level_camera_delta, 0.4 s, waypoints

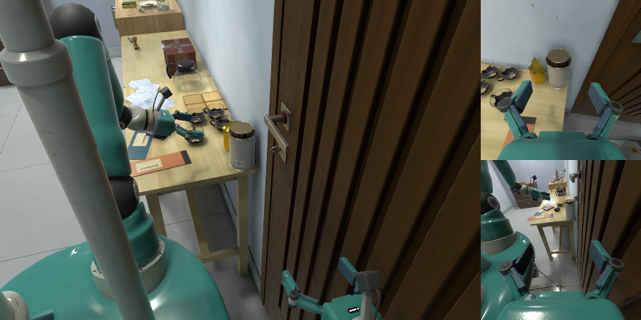R 121 510 339, -31 18 93, 95 9 30, 96. L -139 566 878, 84 38 38, 41 1 -91, 96. Camera 771, -1 62 78, 100 1 0

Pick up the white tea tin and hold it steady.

R500500500500500500500 L569551545488504526500
